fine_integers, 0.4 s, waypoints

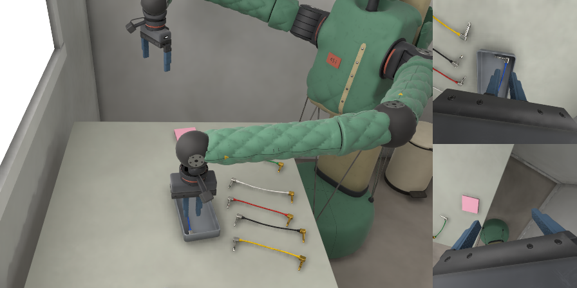R 758 -369 223, 0 0 -100, 0 -100 0, 110. L 1024 143 85, 0 0 -100, 84 -54 0, 21. Camera 1549 729 930, -56 -55 -62, -74 68 6
75820,-36880,22260,-31402,6,34,11000,102403,14328,8498,-27538,-15099,33,2059

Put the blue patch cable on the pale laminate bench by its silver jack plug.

75824,-36871,22259,-31411,7,20,11000,102399,14475,1885,-27461,-15213,40,2059
